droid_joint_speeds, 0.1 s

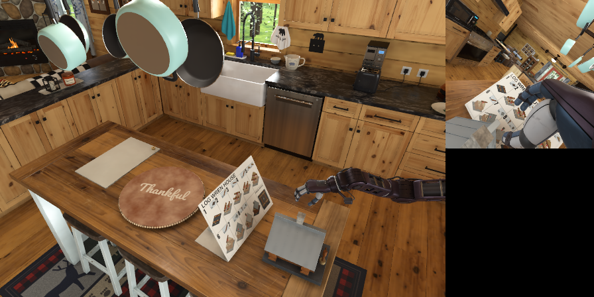R joints 47 30 -23 85 19 -62 24, 680 -247 1238, 40 -3 -91, 91 -8 40, 43, tips 13 12 105, 20 67 106, 5 67 106, -8 34 55, -18 33 50. Torso joints 914. Base. Camera 928 557 2043, 7 -81 -58, -100 -7 -1

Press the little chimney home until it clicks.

[0.00, 0.00, 0.00, 0.00, 0.00, 0.00, 0.00, 0.47, 0.124, 0.075, -0.005, 0.005, 0.081, -0.010, 0.000, 0.045, 0.005, 0.000, -0.005, 0.029, 0.005, -0.005, 0.010, 0.000, 0.000, 0.000, 0.00]
